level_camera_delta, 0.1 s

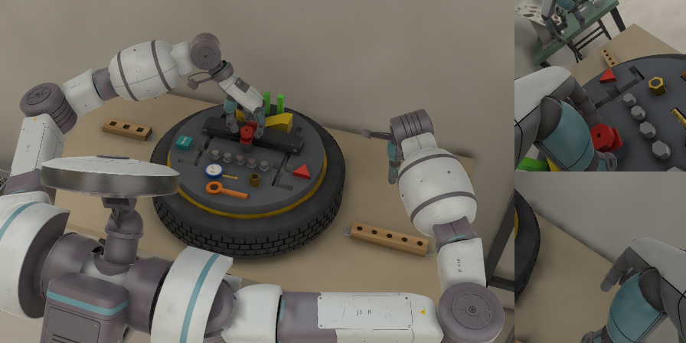R 366 1122 1175, 1 100 0, 32 0 95, 45, tips 22 13 153, 22 103 155, 9 55 93. L -29 1124 1322, 1 100 1, -95 0 32, 28, tips 22 -24 153, 22 -91 155, 8 -53 91. Base. Camera 1359, 0 70 72, 100 0 0

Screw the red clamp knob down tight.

R500500500500500500501t500500500i500500500m500500499 L496499501501499507511t500509500i500491500m500499501 B500500500
